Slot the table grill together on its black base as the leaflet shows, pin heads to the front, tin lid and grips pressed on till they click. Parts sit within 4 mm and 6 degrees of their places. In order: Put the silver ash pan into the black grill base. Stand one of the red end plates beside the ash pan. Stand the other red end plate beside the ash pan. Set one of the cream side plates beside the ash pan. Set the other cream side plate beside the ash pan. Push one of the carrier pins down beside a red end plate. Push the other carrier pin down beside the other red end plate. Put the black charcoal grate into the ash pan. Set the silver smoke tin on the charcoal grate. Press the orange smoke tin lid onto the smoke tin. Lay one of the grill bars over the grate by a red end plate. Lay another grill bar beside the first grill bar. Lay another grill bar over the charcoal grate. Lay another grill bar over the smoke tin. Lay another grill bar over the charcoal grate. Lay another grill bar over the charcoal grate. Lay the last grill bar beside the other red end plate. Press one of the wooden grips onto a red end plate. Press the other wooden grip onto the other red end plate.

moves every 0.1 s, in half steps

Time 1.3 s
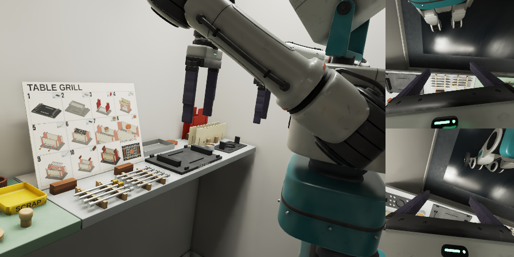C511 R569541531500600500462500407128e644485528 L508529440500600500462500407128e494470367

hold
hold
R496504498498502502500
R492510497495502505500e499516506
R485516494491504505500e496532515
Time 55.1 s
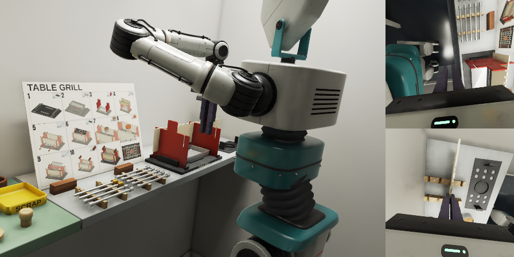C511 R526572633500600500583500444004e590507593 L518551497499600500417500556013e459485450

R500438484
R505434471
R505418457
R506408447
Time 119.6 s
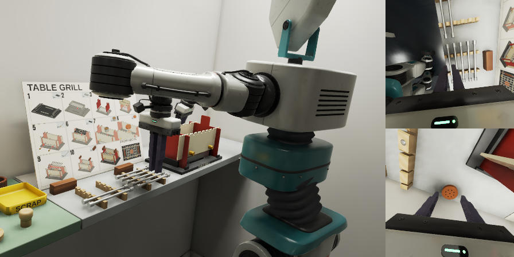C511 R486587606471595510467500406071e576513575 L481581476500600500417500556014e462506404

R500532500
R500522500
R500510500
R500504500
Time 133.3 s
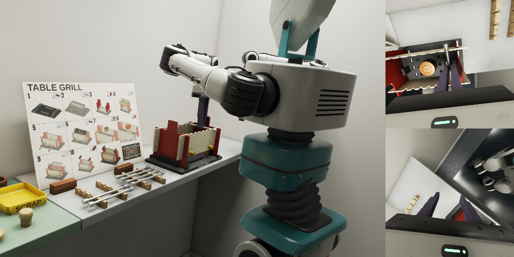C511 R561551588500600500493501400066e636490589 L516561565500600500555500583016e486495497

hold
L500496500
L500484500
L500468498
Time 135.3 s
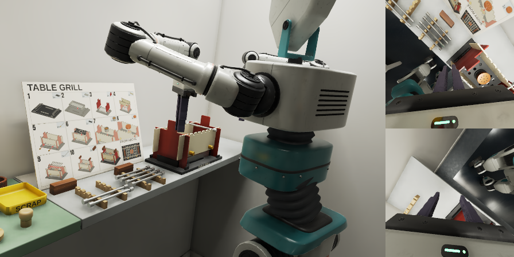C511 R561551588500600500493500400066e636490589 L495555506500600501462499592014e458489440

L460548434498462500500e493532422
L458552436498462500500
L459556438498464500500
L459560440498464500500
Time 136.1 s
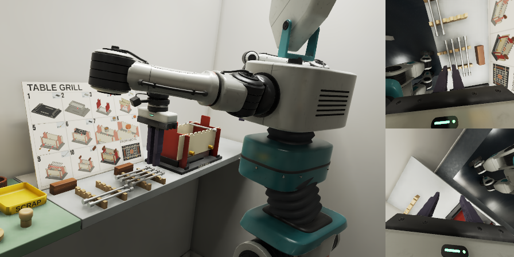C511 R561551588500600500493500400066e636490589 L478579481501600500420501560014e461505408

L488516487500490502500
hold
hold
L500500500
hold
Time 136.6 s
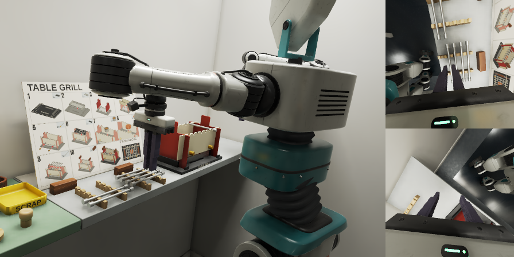C511 R561551588500600500493501400066e636490589 L476581479500600500417500556014e461506406

hold
hold
L500508500
L500520502
L500532502
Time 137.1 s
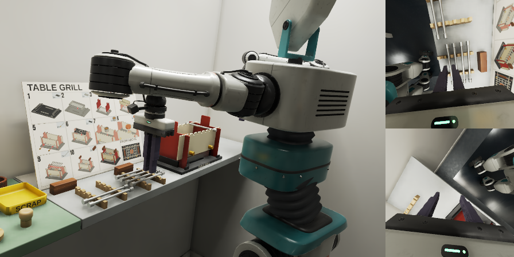C511 R561551588500600501493501400066e636490589 L476584480500600500417500556014e461506406

L500538502
L500532500
L500520500
L500510500
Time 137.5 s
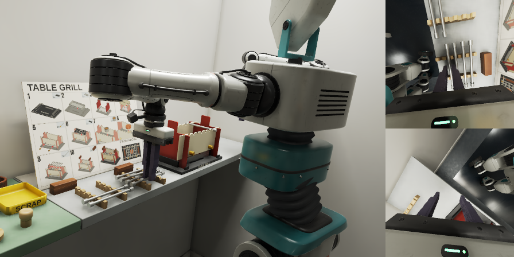C511 R561551588500600501493501400066e636490589 L476590480500600500417500556014e461508408

hold
hold
L500500500500500498486
hold
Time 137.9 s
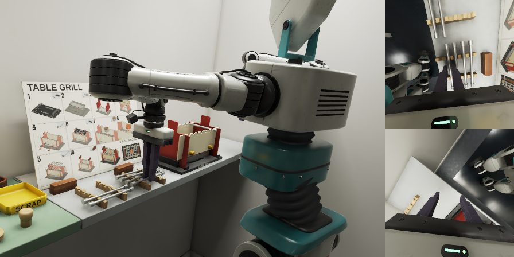C511 R561551588500600501493501400066e636490589 L476590480501600500417501556014e461508408

hold
hold
hold
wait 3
L500486500
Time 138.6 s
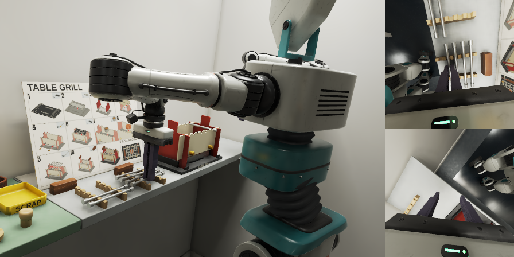C511 R561551588500600500493501400066e636490589 L476590480501600500417501556007e461508408

L500472502500502500500e502486498
L507460511500510500500
L515452522498520500500
L522442536498528500500
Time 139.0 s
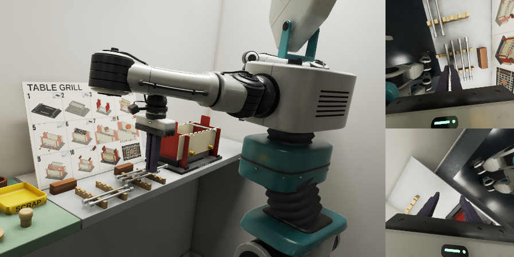C511 R561551588500600501493501400066e636490589 L478582482501600500422501562007e460505410

L527434543500534500500
L530432547500536500500
L530434549500538500500
L532436551502538500500
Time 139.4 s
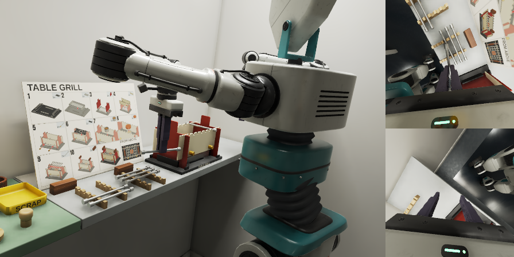C511 R561551588500600501493501400066e636490589 L484568492500600499441501581007e458497422

L532438551502536500500
L533440555500536500500e502460566
L533444559500538498500e506460570
L534450565500538498500e511464573
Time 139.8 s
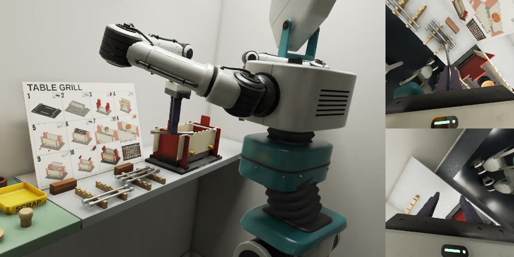C511 R561551588500600501493501400066e636489589 L491554504500600499466501594007e458489437

L534456567500536500500
L534462571502536500500
L533470575502536500500
L531482577502536500500
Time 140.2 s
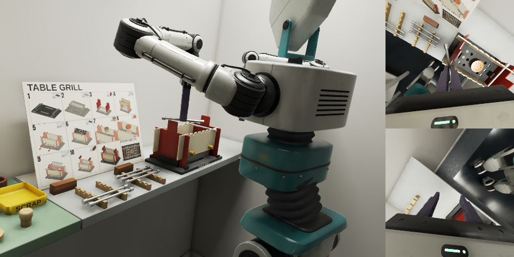C511 R561551588500600501493501400066e636490589 L498546519500600499494501600007e462484455

L531492579502538500500e529492575
L529504579502538500500
L528512581502536500500
L528522581502536500500
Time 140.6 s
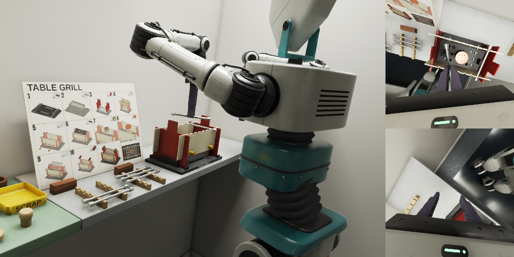C511 R561551588500600501493501400066e636490589 L505546537501600499522501597007e469484472

L526530582502536500500
L526536582504536500500e540520566
L523536578504534500500
L517528558502526502500
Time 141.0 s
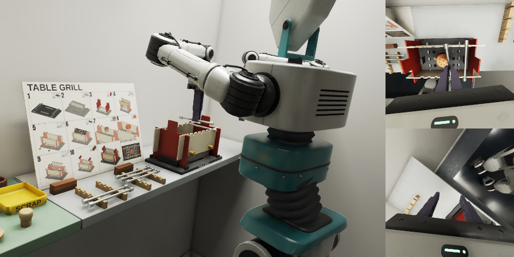C511 R561551588500600501493501400066e636490589 L511553554501600499548501588007e478489487

L510520537502518502500
L502510520
L501504508502502500500
hold
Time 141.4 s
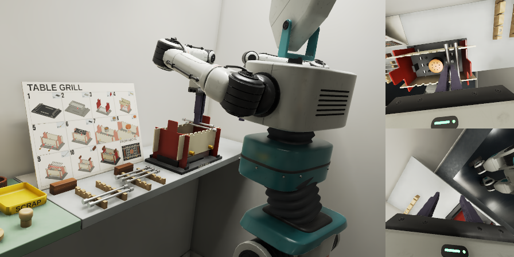C511 R561551588500600501493501400066e636490589 L512556560500600500555500584007e481491491

hold
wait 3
L500506500
L500514500
L500518498
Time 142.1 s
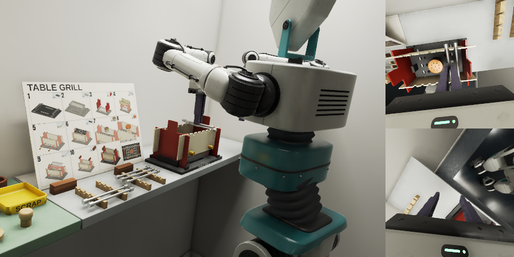C511 R561551588500600500493501400066e636490589 L513558560500600500555500584007e481492491

L500516500
L500514500
L500512500
hold
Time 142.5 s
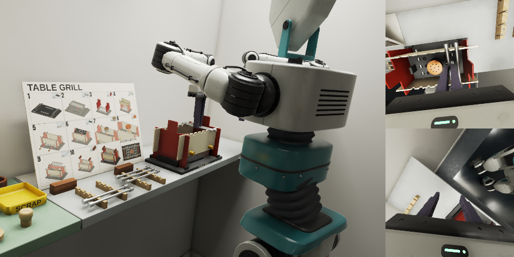C511 R561551588500600500493501400066e636490589 L512561560500600500555500584007e481494492

L500502500
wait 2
L500500500500502500510
L500500500500502500507
hold
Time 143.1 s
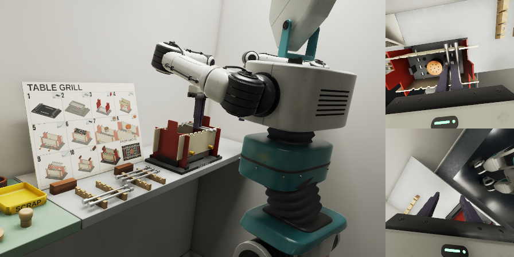C511 R561551588500600500493501400066e636490589 L512561560500600500556500583007e480494492

hold
hold
hold
L500492500
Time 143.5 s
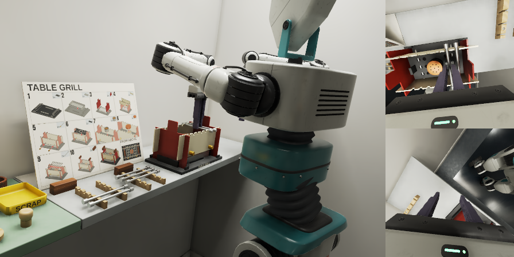C511 R561551588500600500493501400066e636490589 L512561559500600500556500583014e480494492

L500480500
L497466494500494500500
L490460481500486500500e490474481
L480456464500476500500e480466468
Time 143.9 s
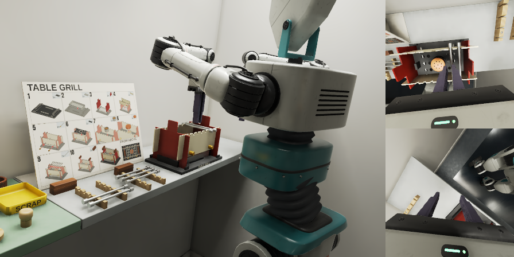C511 R561551588500600500493500400066e636490589 L511553557500600500549500587014e480490490

L472452451500468500500
L469452443500464500500
L467458439498462500500
L464466436498462500500
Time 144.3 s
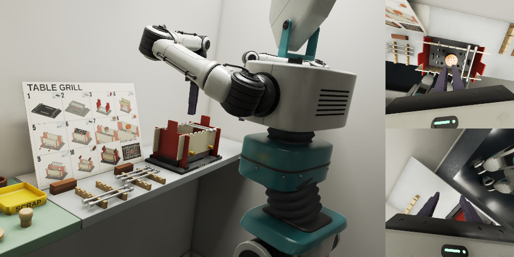C511 R561551588500600500493500400066e636490589 L504544544500600500524500597014e473484478

L462474434498462500500e468482435
L460488430498462500500e468488429
L459500426498464500500e467498425
L457512422498464500500e469504421
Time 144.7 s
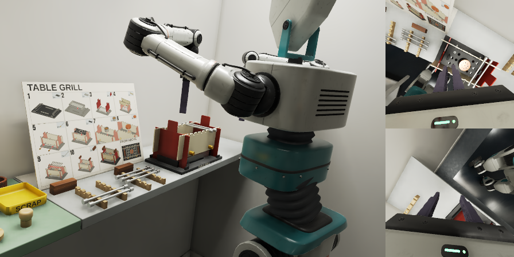C511 R561551588500600500493500400066e636490589 L495542529500600501495499600014e465482462

L457522420498462498500
L457532424498462498500
L459540428498462500500
L462546432498462500500
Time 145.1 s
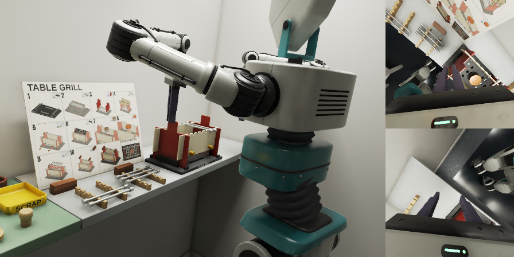C511 R561551588500600500493500400066e636490589 L486549512500600500467500594014e459487444

L466552433498464500500
L468558435498464500500
L471560441500462500500e498528432
L473564443500462500500
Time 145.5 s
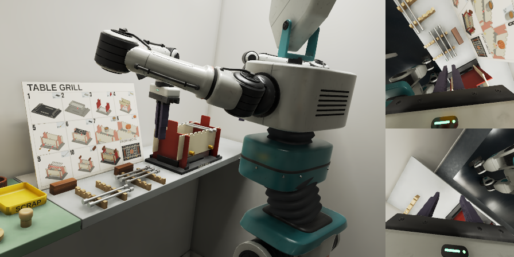C511 R561551588500600500493500400066e636490589 L479562499500600500441500581014e457494428

L475564444500462500500
L475566444498462500500
L471568445498464500500
L474558453500470500500
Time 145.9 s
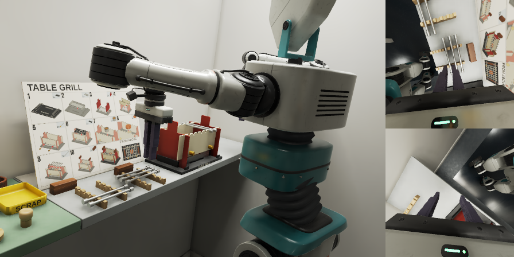C511 R561551588500600500493500400066e636490589 L474577486501600500421501562014e459502415

L480540466500482502500
L488522481500490502500
L493508493
L498502496
